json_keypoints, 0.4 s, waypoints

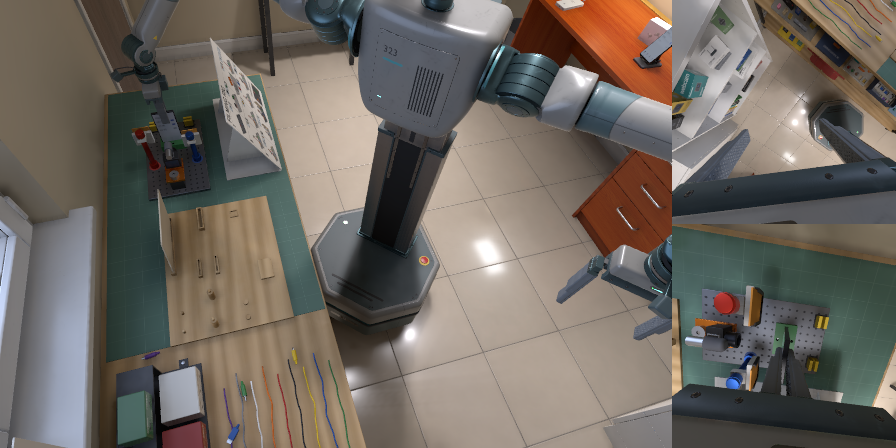R 250 -759 903, -1 -1 -100, -71 -70 1, 8. L 433 532 1218, 0 0 -100, 0 -100 0, 128. Base. Camera 930 214 1928, -49 -23 -84, -48 87 5
{"right": {"points": [251.5, -758.3, 1022.6, 260.2, -749.5, 902.4, 240.6, -768.9, 902.7]}, "left": {"points": [433.0, 531.8, 1338.2, 432.8, 457.7, 1218.2, 432.7, 605.7, 1218.1]}, "base": [0.0, 0.0, 0.000]}

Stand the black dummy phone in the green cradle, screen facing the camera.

{"right": {"points": [252.0, -757.7, 1020.8, 271.6, -737.9, 900.4, 229.9, -779.1, 901.1]}, "left": {"points": [433.0, 531.4, 1338.4, 432.7, 457.4, 1218.4, 432.7, 605.4, 1218.4]}, "base": [0.1, 0.2, 0.000]}
